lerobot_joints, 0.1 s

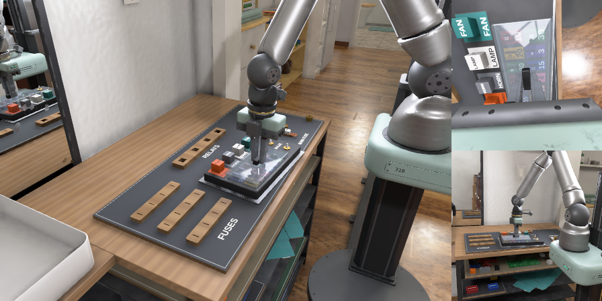R joints 86 30 29 127 -30 30 -28, 239 -348 73, 0 0 -100, 9 100 0, 13. Torso joints 481. Base. Camera 948 -71 521, -77 -41 -49, -47 88 0
{"j1.pos": 85.5, "j2.pos": 30.2, "j3.pos": 29.3, "j4.pos": 126.6, "j5.pos": -29.9, "j6.pos": 29.5, "j7.pos": -28.2, "grip.pos": 12, "t1.pos": 480.8, "forward.pos": 0.0, "left.pos": 0.0, "turn_left.pos": 0.0}

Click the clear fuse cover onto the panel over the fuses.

{"j1.pos": 85.7, "j2.pos": 30.0, "j3.pos": 29.5, "j4.pos": 126.6, "j5.pos": -29.6, "j6.pos": 29.7, "j7.pos": -28.4, "grip.pos": 0, "t1.pos": 481.3, "forward.pos": -0.2, "left.pos": 0.0, "turn_left.pos": 0.0}
